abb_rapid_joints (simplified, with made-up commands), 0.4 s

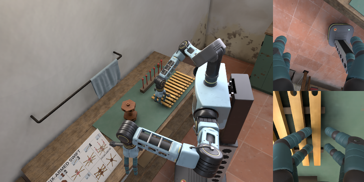R joints 55 69 -94 113 61 -62 -8, 356 -288 48, 0 0 -100, 50 87 0, 22, tips 19 -19 131, 19 19 131, -19 19 131, -19 -19 131. L joints 2 121 14 98 -57 99 -76, 390 419 482, 0 0 -100, 0 -100 0, 112, tips 19 66 131, 19 -66 131, -19 -66 131, -19 66 131. Torso joints 787. Base. Camera 199 839 1404, 20 -65 -73, -98 -17 -11
T_ROB_R: MoveAbsJ [55.0,68.8,-94.0,113.4,61.2,-62.4,-8.0], v10, fine, tool0;
T_ROB_R: g_MoveTo 22.5;
T_ROB_R: Set_thumb [18.6,-19.3,131.0];
T_ROB_R: Set_index [18.6,19.4,131.2];
T_ROB_R: Set_middle [-18.6,19.4,131.2];
T_ROB_R: Set_ring [-18.6,-19.4,131.2];
T_ROB_L: MoveAbsJ [1.7,120.6,13.6,98.2,-57.1,98.9,-75.7], v10, fine, tool0;
T_ROB_L: g_MoveTo 111.7;
T_ROB_L: Set_thumb [18.6,66.1,131.1];
T_ROB_L: Set_index [18.6,-66.1,131.0];
T_ROB_L: Set_middle [-18.6,-66.1,131.0];
T_ROB_L: Set_ring [-18.6,66.1,131.0];
Set_torso [786.6];
Set_base [0.0,0.0,0.0];

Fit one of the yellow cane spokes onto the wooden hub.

T_ROB_R: MoveAbsJ [53.9,66.0,-94.4,110.6,60.2,-61.4,-7.3], v40, fine, tool0;
T_ROB_R: g_MoveTo 0.5;
T_ROB_R: Set_thumb [18.6,-10.1,129.1];
T_ROB_R: Set_index [18.6,5.7,127.3];
T_ROB_R: Set_middle [-18.6,6.6,127.3];
T_ROB_R: Set_ring [-18.6,-5.7,127.3];
T_ROB_L: MoveAbsJ [1.6,120.7,13.7,98.2,-57.1,98.9,-75.7], v10, fine, tool0;
Set_base [-0.1,-0.3,0.0];
